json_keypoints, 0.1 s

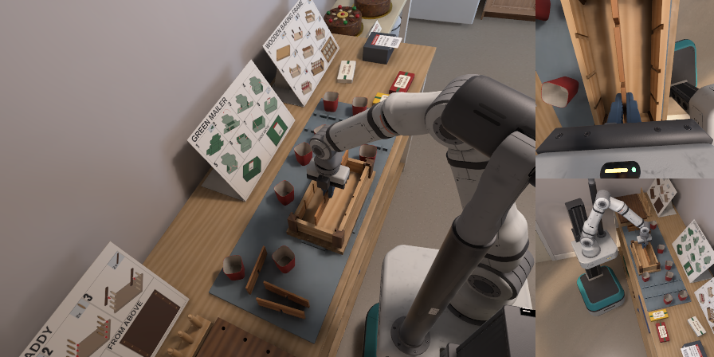R 275 395 120, 0 1 -100, -23 -97 0, 5. Base. Camera -346 291 1033, 56 26 -79, 23 -96 -15
{"arm": {"points": [275.1, 394.3, 239.7, 277.5, 407.3, 119.7, 271.6, 382.6, 119.6]}, "base": [0.0, 0.0, 0.000]}

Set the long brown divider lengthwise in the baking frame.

{"arm": {"points": [275.1, 394.5, 234.0, 277.0, 404.9, 114.0, 272.4, 385.4, 113.9]}, "base": [-0.1, 0.0, 0.000]}
